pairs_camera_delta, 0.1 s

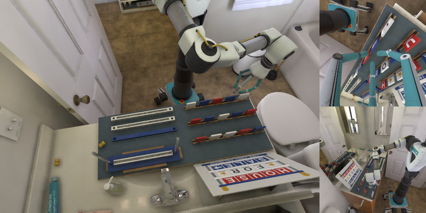R 426 -90 936, -27 49 83, 16 87 -47, 28, tips 0 -20 199, 18 10 199, -18 10 199. Base. Camera 945, -5 -47 -88

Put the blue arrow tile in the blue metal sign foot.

position x=+0 y=+20 z=+34 rotation rx=-0.1 ry=+0.4 rz=-0.8 grip=+1 thumb thumb_x=+0 thumb_y=+0 thumb_z=+0 index index_x=+1 index_y=+1 index_z=+0 middle middle_x=-1 middle_y=+1 middle_z=+0 | base forward=+0 left=+0 turn_left=+0.0
